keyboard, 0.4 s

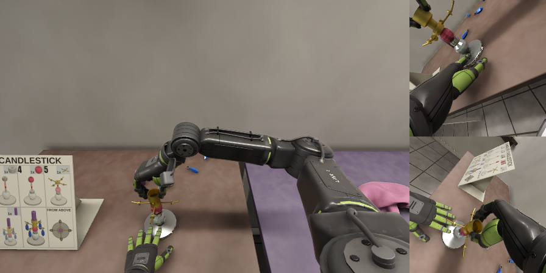R -149 462 368, 0 100 1, -99 0 13, 28, tips 15 25 124, 24 68 125, 7 69 125, -9 40 58, -21 39 53. L -154 634 237, -9 99 6, 12 7 -99, 49, tips 69 -88 87, 34 -146 93, 5 -157 97, -23 -148 93, -49 -123 83. Base. Camera 624, 0 58 82, 100 0 0

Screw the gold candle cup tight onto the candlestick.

R> a1 s2 e41 x15 ring -1 1 -1 L> x15 middle 0 -1 -1
